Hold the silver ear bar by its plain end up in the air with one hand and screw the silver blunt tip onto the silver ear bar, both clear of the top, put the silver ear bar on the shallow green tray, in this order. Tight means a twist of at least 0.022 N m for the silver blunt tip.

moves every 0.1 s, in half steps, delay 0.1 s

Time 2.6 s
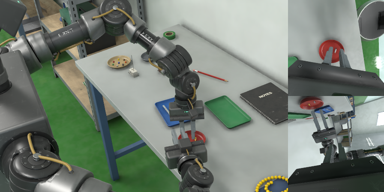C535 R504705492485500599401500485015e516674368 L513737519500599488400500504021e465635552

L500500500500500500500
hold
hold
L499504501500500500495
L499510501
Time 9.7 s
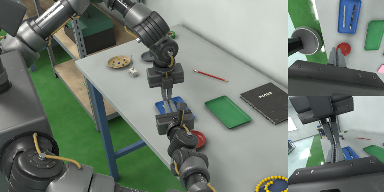C535 R498705529485500599599500515005e515691398 L498705532498599512599500514005e453607554

R500500500500500500505
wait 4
L499498499500500500517
hold
hold
hold
L500500500
hold
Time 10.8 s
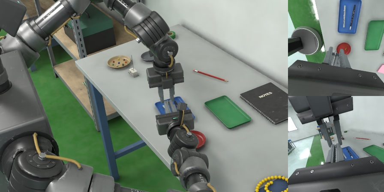C535 R499705529485500599599500515005e515691398 L498705532498599512599500514022e453607554

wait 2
L497500511
L496500527
L493506550500498500500
R499500501500500497500 L490514569497496500500e482520552
R499500501503500480500e504490504 L490536583496492499500e480542574
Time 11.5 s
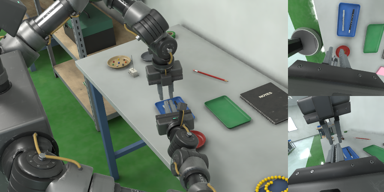C535 R499705529485500599599500515005e515691398 L497706538498599512599500515022e452607558

R499500501507500462500 L492556591493486499500e479558581
R501500501510500436500 L493570592492484497500e479576583
R500500500513500419500 L495574591492482497500e475576576
R500500500514500407500 L493574592492482497500e472574568
R499500501514500407500 L495572588492482497500e472576559
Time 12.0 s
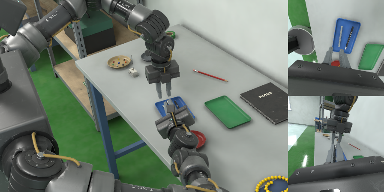C535 R499705529485500599588454513005e517688400 L495721560498600505596500527022e446621577

R500498500514500404500 L495568574493484496500
R500498500514500409500 L494562554494488497500
R499500499513500422500e506482508 L497550531
R500500497510500442500 L500534511
R501500499506500469500 L501516501
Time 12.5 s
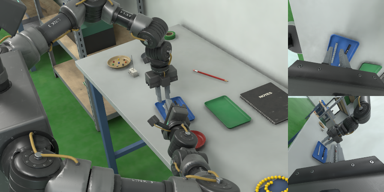C535 R498705529485500599533406505005e519683402 L494736575500600500593500537022e441636587

L501506499
hold
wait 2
L500504500500498500494
L497510500
L497520500
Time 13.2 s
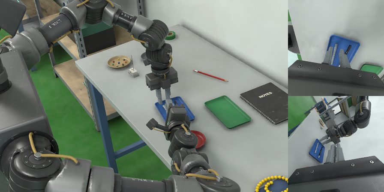C535 R499705529486500599524403503005e519682402 L495738575500600500593500537021e442638587

L497528500
L500528500
L500524500
L500516500
L499512499
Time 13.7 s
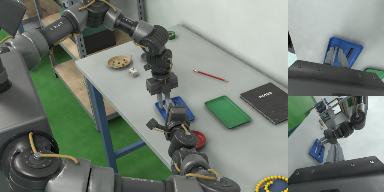C535 R499705529486500599525403503005e519682402 L494743575500600500593500537016e443642587

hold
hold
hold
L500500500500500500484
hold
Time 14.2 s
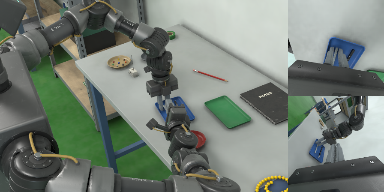C535 R499705529486500599525403503005e519682402 L494745574500600500593500537016e443643586

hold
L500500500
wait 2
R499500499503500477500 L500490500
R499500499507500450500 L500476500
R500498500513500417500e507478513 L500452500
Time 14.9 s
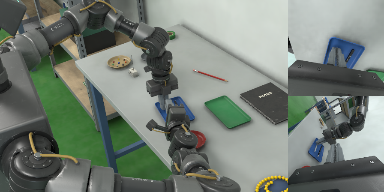C535 R499705529485500599515401502005e519682402 L494744575500600500593500537006e443643586

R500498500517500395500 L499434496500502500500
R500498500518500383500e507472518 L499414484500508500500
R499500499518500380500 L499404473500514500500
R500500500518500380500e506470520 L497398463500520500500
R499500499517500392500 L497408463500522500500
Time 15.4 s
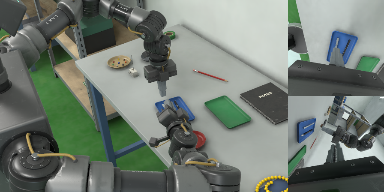C535 R499705529486500599431429490005e521676406 L494725571501600500595499531000e440631587

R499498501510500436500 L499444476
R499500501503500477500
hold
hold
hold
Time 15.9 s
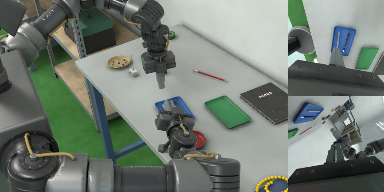C535 R499705529486500599409461487005e521673408 L494716567500600500597500523000e439623585

hold
L499506501500500500516
L500514506500498500500
L500528511500496500500
L500538514500494500500
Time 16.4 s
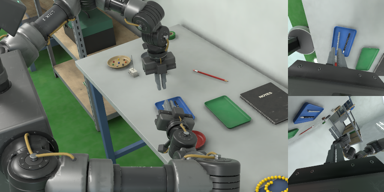C535 R498705529486500599409461487005e521673408 L494717568500600500597500524015e439624585

L499552516500492500500
L500560520500490500500
L500566523500488500500
L500566523500488500500
L499564521500490500500
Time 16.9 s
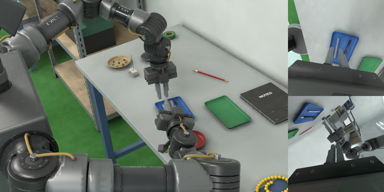C535 R498705529486500599409461487005e521673408 L494731573500600500595500532016e440633587

L499558518501492499500
L499546513
L499536504
L500522500500500500500
L500514500
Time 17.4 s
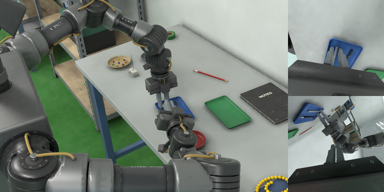C535 R498705529486500599409461487005e521673408 L494744576500600500593500536016e442642588

L501506499
hold
hold
hold
L500500500500500500484
hold
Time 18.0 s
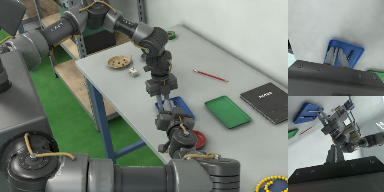C535 R498705529486500599409461487005e521673408 L494745576500600500593500536016e442643587

hold
hold
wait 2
R500500500503500483500 L500488500
R500500500506500460500 L500476500
R500498500510500436500 L500454500
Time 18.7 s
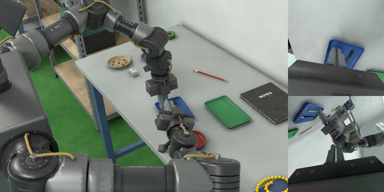C535 R499705529486500599408464487005e521672408 L494745576500600500593500536006e442643587

R499498499513500419500 L499434496500502500500
R499500499514500412500e500496506 L500414483500508500500
R500498500515500408500 L499402470500514500500
R500500500512498408500 L498398459500520500500
R500500500514498407500 L498398453499522501500
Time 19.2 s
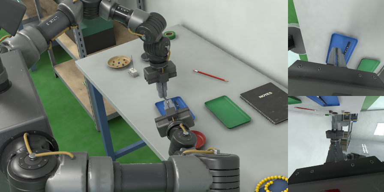C535 R499705529486500599406530487005e521670410 L494728573501600501595499532006e440632587

R497500500514500407500 L501406450500522503500e500432472
R499500499514500409500 L501420448500520503500e503440469
R500498500513500425500 L504446448500514500500e508458472
R500500500508500443500 L504470453
R500500500504500470500 L504488465500502500500
